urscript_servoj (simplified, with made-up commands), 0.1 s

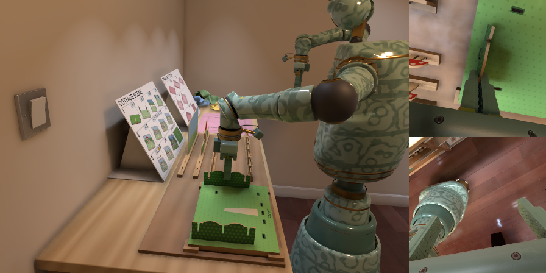R joints 31 121 -19 138 -92 89 -173, 283 -385 231, -1 0 -100, 0 -100 0, 110. L joints 84 84 -92 115 109 -91 75, 380 429 62, 0 0 -100, -29 96 0, 2. Torso joints 317. Base. Camera 143 1210 461, 35 -88 -32, -92 -39 3
right: servoj([0.5409, 2.1047, -0.3304, 2.4044, -1.5972, 1.5554, -3.0179])
right: rq_move(0)
left: servoj([1.4722, 1.4725, -1.6059, 2.0002, 1.9097, -1.5965, 1.3093])
left: rq_move(250)
set_torso([0.317])
set_base([0.000, 0.000, 0.0000])

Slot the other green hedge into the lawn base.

right: servoj([0.5401, 2.1045, -0.3286, 2.4048, -1.5969, 1.5561, -3.0171])
left: servoj([1.4698, 1.4735, -1.6075, 1.9988, 1.9065, -1.5918, 1.3055])
left: rq_move(215)
set_base([0.000, 0.000, 0.0001])
